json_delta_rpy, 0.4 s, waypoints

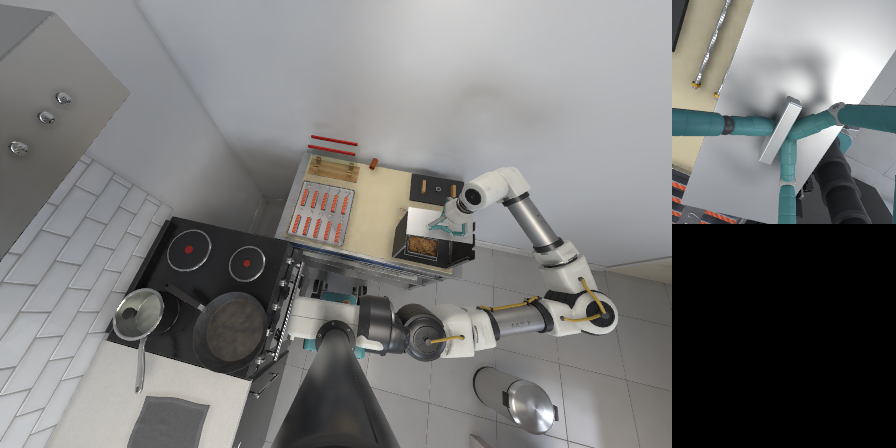R 391 -340 234, 1 0 -100, -100 9 -1, 7, tips 0 -15 166, 8 5 166, -2 5 167. Camera 42 -3 1044, 36 6 -93, 14 -99 -1

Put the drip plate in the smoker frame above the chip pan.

{"arm": {"position": {"x": -24.7, "y": -12.0, "z": -142.7}, "rotation": {"roll": 0.0, "pitch": 6.5, "yaw": -3.3}, "grip": 0.00, "thumb": {"thumb_x": 0.0, "thumb_y": 10.2, "thumb_z": -4.7}, "index": {"index_x": -6.9, "index_y": -4.9, "index_z": -5.0}, "middle": {"middle_x": 7.0, "middle_y": -12.1, "middle_z": -8.0}}}
